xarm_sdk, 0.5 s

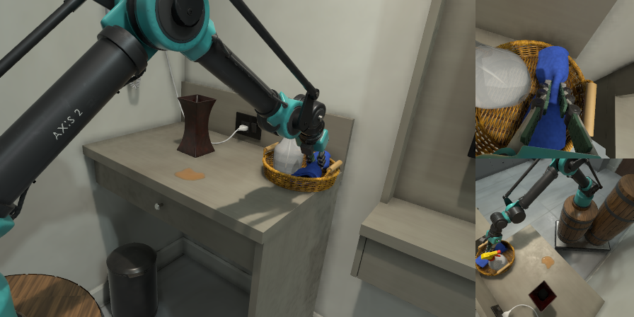R 923 563 60, 41 49 -77, 77 -64 0, 15. Camera 519 -390 462, 14 92 -38, 99 -13 7
arm.set_servo_cartesian([922.7, 562.9, 59.6, -179.9, -39.7, 50.4])
arm.set_gripper_position(113)

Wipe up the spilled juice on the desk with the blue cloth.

arm.set_servo_cartesian([899.5, 518.3, 163.5, -180.0, -40.0, 52.9])
arm.set_gripper_position(62)
